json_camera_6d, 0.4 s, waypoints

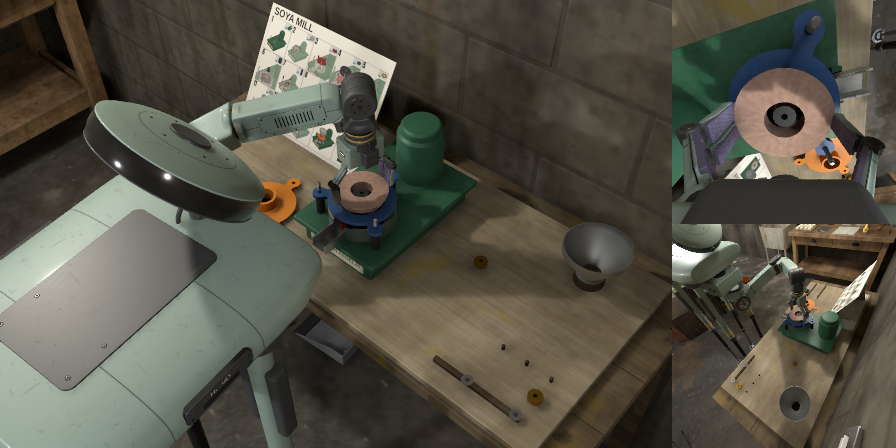R 55 -74 1612, 5 69 72, -86 39 -32, 110. Base. Camera 1285, -5 -69 -72
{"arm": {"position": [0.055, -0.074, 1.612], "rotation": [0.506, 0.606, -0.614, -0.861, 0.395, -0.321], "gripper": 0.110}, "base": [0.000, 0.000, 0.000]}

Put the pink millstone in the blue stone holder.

{"arm": {"position": [0.056, -0.067, 1.618], "rotation": [0.507, 0.604, -0.614, -0.860, 0.396, -0.321], "gripper": 0.101}, "base": [0.000, 0.000, 0.000]}
